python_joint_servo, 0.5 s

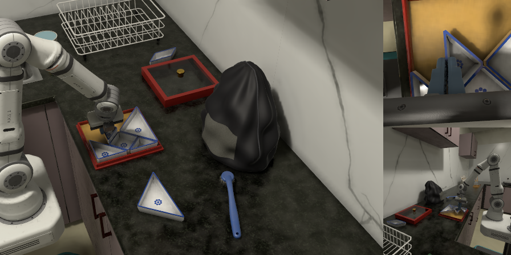R joints -8 6 137 40 40 67, 389 140 58, 0 41 -91, 100 -1 -1, 2. Torso joints 434. Base. Camera 74 -1092 1166, 36 66 -66, 89 -45 3
arm.servo_j([-0.144, 0.113, 2.395, 0.696, 0.695, 1.171])
arm.gripper.move(0.002)
torso.move(0.434)
base.move(0.000, 0.000, 0.000)

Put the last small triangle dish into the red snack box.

arm.servo_j([-0.145, 0.150, 2.412, 0.742, 0.653, 1.114])
arm.gripper.move(0.000)
